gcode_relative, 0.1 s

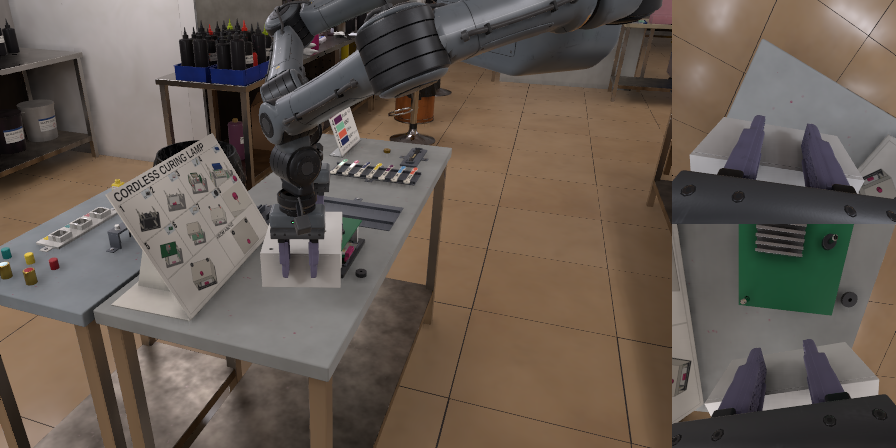R 329 -202 156, 0 -1 -100, -90 43 0, 41. L 424 -3 157, 0 1 -100, 90 -43 -1, 41. Base. Camera 734 849 693, -37 -82 -44, -91 41 0

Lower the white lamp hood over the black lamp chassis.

T1 G91 G1 X0.0 Y0.0 Z0.0 A0.0 B0.0 C0.0 S40.4
T2 G91 G1 X0.0 Y0.0 Z0.0 A0.0 B0.0 C0.0 S40.0
M100 (base) -1.4 -1.9 -0.4
